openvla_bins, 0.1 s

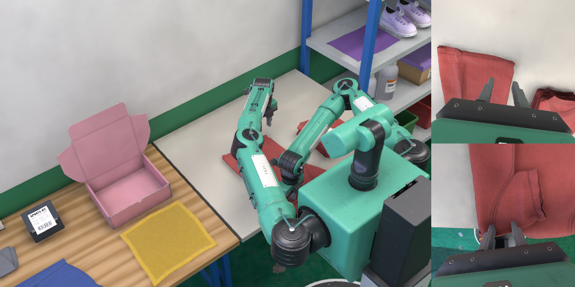R 284 218 1833, 9 72 69, 68 -55 49, 37. L 207 -75 2034, 9 72 69, 82 -45 36, 40. Base. Camera 2243, -9 -72 -69

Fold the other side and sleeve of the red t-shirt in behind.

131 129 126 128 128 128 85 128 128 128 128 128 128 94 128 128 128
